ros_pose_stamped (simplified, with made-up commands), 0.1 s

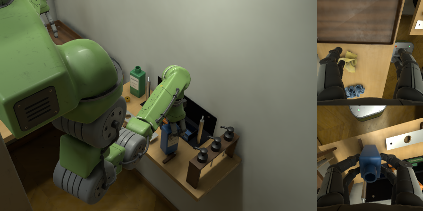R 482 -69 123, 0 -1 -100, 22 98 -1, 40, tips 18 -27 146, 18 28 146, -18 28 146, -18 -28 146. L 381 613 262, 0 0 -100, 0 -100 0, 126, tips 18 74 147, 18 -74 147, -18 -74 147, -18 74 147. Base. Camera -161 -617 1089, 51 49 -71, 73 -69 5
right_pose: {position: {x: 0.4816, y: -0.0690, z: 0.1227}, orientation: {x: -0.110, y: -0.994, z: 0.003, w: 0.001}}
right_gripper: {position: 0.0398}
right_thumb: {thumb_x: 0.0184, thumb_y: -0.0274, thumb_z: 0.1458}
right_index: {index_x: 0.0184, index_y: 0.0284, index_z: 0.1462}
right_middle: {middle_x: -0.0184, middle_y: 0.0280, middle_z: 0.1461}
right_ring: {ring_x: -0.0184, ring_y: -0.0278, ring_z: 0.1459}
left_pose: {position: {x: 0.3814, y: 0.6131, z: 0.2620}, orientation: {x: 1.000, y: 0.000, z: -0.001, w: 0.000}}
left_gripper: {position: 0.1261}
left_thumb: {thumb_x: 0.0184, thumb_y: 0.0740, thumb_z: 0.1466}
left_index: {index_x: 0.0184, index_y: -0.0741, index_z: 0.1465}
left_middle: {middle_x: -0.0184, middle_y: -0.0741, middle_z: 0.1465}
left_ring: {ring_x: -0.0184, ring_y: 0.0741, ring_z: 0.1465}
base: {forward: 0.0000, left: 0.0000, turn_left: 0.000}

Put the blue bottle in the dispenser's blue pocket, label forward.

right_pose: {position: {x: 0.5005, y: -0.0673, z: 0.1452}, orientation: {x: -0.222, y: -0.975, z: 0.003, w: 0.001}}
right_gripper: {position: 0.0253}
right_thumb: {thumb_x: 0.0184, thumb_y: -0.0064, thumb_z: 0.1384}
right_index: {index_x: 0.0184, index_y: -0.0038, index_z: 0.1337}
right_middle: {middle_x: -0.0184, middle_y: -0.0032, middle_z: 0.1337}
right_ring: {ring_x: -0.0184, ring_y: 0.0034, ring_z: 0.1335}
left_pose: {position: {x: 0.3810, y: 0.6130, z: 0.2622}, orientation: {x: 1.000, y: 0.000, z: -0.001, w: 0.000}}
